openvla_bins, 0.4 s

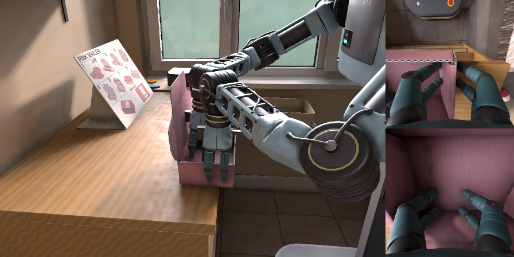R 20 66 873, -6 90 42, -14 41 -90, 44, tips 18 -30 131, 19 30 131, -19 26 131, -19 -26 131. L 62 109 733, 2 91 41, -16 41 -90, 22, tips 18 17 131, 19 -22 131, -19 -21 131, -19 17 131. Base. Camera 1181, -3 -91 -41

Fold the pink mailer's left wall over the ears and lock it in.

128 128 129 128 128 128 62 128 130 128 128 126 128 128 128 128 128 128 128 128 131 127 130 128 128 0 128 113 120 128 154 115 128 153 114 128 105 114 128 128 128
